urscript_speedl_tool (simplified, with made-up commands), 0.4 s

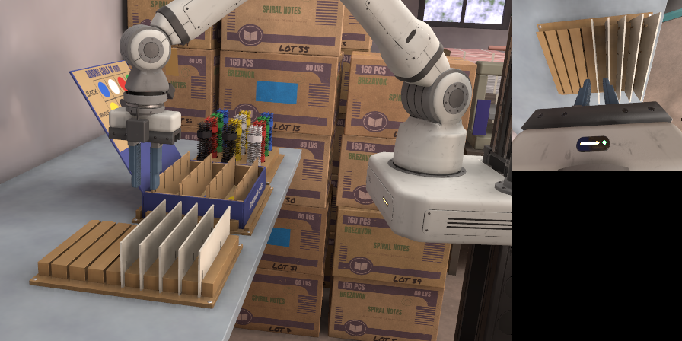R -177 294 919, -1 100 0, 99 1 -17, 22. Base. Camera 447, 1 28 96, 100 -4 0

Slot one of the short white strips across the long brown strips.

speedl(in_tool([0.003, -0.002, 0.104, -0.03, 0.00, 0.02]), a=5)
rq_move(203)
set_base([0.000, 0.000, 0.000])
